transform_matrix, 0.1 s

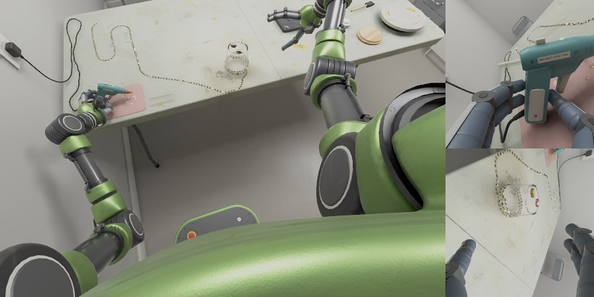R 719 -455 148, 37 73 -58, 26 51 82, 126, tips 0 -73 146, 12 72 146, -12 71 146. L 720 298 60, 98 6 -21, -13 -62 -77, 27, tips 0 45 145, 12 0 146, -12 1 146. Camera 91 -20 674, 39 -13 -91, -31 -95 0
right matrix: -0.892 0.264 0.367 0.719 0.452 0.511 0.731 -0.455 0.006 0.818 -0.575 0.148; gripper: 0.126; thumb: 0.000 -0.073 0.146; index: 0.012 0.072 0.146; middle: -0.012 0.071 0.146
left matrix: 0.177 -0.132 0.975 0.720 -0.779 -0.624 0.057 0.298 0.601 -0.770 -0.213 0.060; gripper: 0.027; thumb: 0.000 0.045 0.145; index: 0.012 0.000 0.146; middle: -0.012 0.001 0.146

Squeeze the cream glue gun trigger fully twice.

right matrix: -0.892 0.265 0.367 0.719 0.452 0.511 0.731 -0.455 0.006 0.818 -0.575 0.148; thumb: 0.000 -0.072 0.145; index: 0.012 0.071 0.146
left matrix: 0.180 -0.134 0.975 0.720 -0.779 -0.624 0.058 0.298 0.601 -0.770 -0.216 0.058; gripper: 0.013; thumb: 0.000 0.043 0.145; index: 0.012 0.004 0.145; middle: -0.012 0.003 0.145
